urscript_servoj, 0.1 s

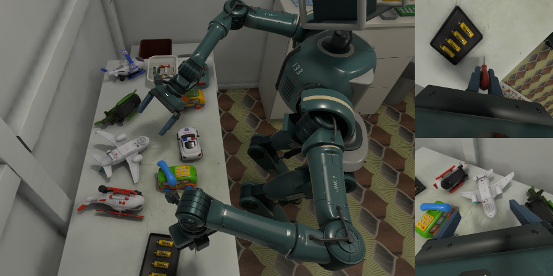R joints 98 0 -104 78 -114 36 37, 552 197 883, 50 60 -63, 83 -55 13, 110. L joints 106 102 -95 103 -91 100 -48, 303 550 863, 1 0 -100, -75 -66 -1, 17. Torso joints 256. Base. Camera 216 783 1614, 15 -60 -79, -97 -24 0
servoj([1.7119, -0.0056, -1.8105, 1.3528, -1.9897, 0.6220, 0.6376]) # right
rq_move(0) # right
servoj([1.8419, 1.7848, -1.6615, 1.8046, -1.5899, 1.7453, -0.8310]) # left
rq_move(216) # left
set_torso([0.256])
set_base([0.000, 0.000, 0.0000])

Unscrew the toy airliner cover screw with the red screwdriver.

servoj([1.7564, -0.0424, -1.8569, 1.3365, -2.0626, 0.6519, 0.6801]) # right
servoj([1.8381, 1.7850, -1.6696, 1.8021, -1.5892, 1.7375, -0.8337]) # left
rq_move(236) # left
set_base([0.000, 0.000, 0.0001])
